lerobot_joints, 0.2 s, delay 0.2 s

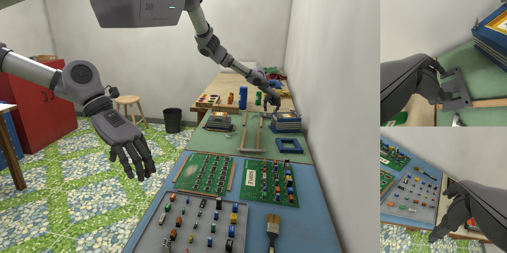R joints -66 53 136 -17 -39 66, 219 -350 1000, 0 0 -100, 100 0 0, 96, tips 15 -12 123, 26 105 124, 5 106 125, -16 106 122, -40 102 103. L joints -11 44 60 38 -27 21, 313 683 827, -6 -3 -100, -83 -56 7, 25, tips 15 -19 124, 23 -74 126, 5 -44 74, -11 -40 66, -27 -38 59. Torso joints 618. Base. Camera 606 -717 1316, -47 79 -40, 86 50 -2
{"right_j1.pos": -66.2, "right_j2.pos": 53.2, "right_j3.pos": 135.6, "right_j4.pos": -17.0, "right_j5.pos": -39.2, "right_j6.pos": 65.9, "right_grip.pos": 100, "right_thumb_x.pos": 15.0, "right_thumb_y.pos": -12.1, "right_thumb_z.pos": 123.1, "right_index_x.pos": 25.9, "right_index_y.pos": 105.4, "right_index_z.pos": 124.4, "right_middle_x.pos": 5.0, "right_middle_y.pos": 106.3, "right_middle_z.pos": 125.3, "right_ring_x.pos": -16.1, "right_ring_y.pos": 106.2, "right_ring_z.pos": 121.7, "right_little_x.pos": -39.7, "right_little_y.pos": 102.0, "right_little_z.pos": 103.2, "left_j1.pos": -10.9, "left_j2.pos": 43.7, "left_j3.pos": 60.4, "left_j4.pos": 38.5, "left_j5.pos": -27.0, "left_j6.pos": 20.9, "left_grip.pos": 26, "left_thumb_x.pos": 15.2, "left_thumb_y.pos": -18.5, "left_thumb_z.pos": 124.5, "left_index_x.pos": 22.9, "left_index_y.pos": -73.8, "left_index_z.pos": 125.5, "left_middle_x.pos": 5.0, "left_middle_y.pos": -43.7, "left_middle_z.pos": 74.1, "left_ring_x.pos": -11.3, "left_ring_y.pos": -40.2, "left_ring_z.pos": 65.8, "left_little_x.pos": -27.0, "left_little_y.pos": -37.5, "left_little_z.pos": 59.5, "t1.pos": 618.1, "forward.pos": 0.0, "left.pos": 0.0, "turn_left.pos": 0.0}

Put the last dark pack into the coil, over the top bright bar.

{"right_j1.pos": -66.1, "right_j2.pos": 53.0, "right_j3.pos": 135.7, "right_j4.pos": -16.8, "right_j5.pos": -39.3, "right_j6.pos": 65.6, "right_grip.pos": 100, "right_thumb_x.pos": 15.0, "right_thumb_y.pos": -12.0, "right_thumb_z.pos": 123.1, "right_index_x.pos": 25.9, "right_index_y.pos": 105.4, "right_index_z.pos": 124.4, "right_middle_x.pos": 5.0, "right_middle_y.pos": 106.3, "right_middle_z.pos": 125.3, "right_ring_x.pos": -16.1, "right_ring_y.pos": 106.2, "right_ring_z.pos": 121.8, "right_little_x.pos": -39.7, "right_little_y.pos": 102.0, "right_little_z.pos": 103.2, "left_j1.pos": -6.1, "left_j2.pos": 40.7, "left_j3.pos": 53.7, "left_j4.pos": 39.7, "left_j5.pos": -25.0, "left_j6.pos": 14.1, "left_grip.pos": 26, "left_thumb_x.pos": 15.1, "left_thumb_y.pos": -18.8, "left_thumb_z.pos": 124.5, "left_index_x.pos": 23.0, "left_index_y.pos": -73.7, "left_index_z.pos": 126.0, "left_middle_x.pos": 5.0, "left_middle_y.pos": -43.7, "left_middle_z.pos": 73.9, "left_ring_x.pos": -11.5, "left_ring_y.pos": -39.9, "left_ring_z.pos": 65.3, "left_little_x.pos": -27.3, "left_little_y.pos": -37.6, "left_little_z.pos": 59.0, "t1.pos": 618.1, "forward.pos": -0.1, "left.pos": 0.0, "turn_left.pos": 0.0}
